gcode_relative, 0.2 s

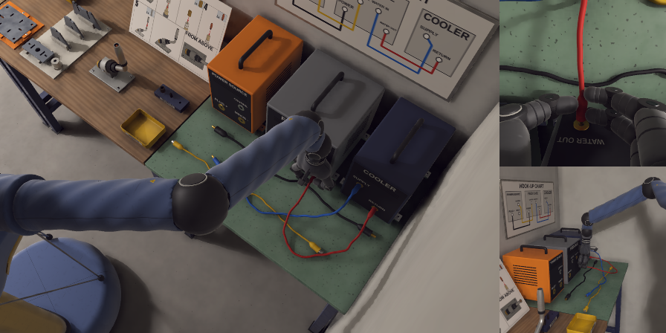R 526 -975 871, 7 -3 -100, 36 93 0, 8, tips 0 -18 159, 15 11 161, -15 15 159. Base. Camera -155 -974 2281, 43 13 -90, 28 -96 -1

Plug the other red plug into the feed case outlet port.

G91 G1 X0.0 Y0.0 Z0.0 A0.0 B0.0 C0.0 S0.0
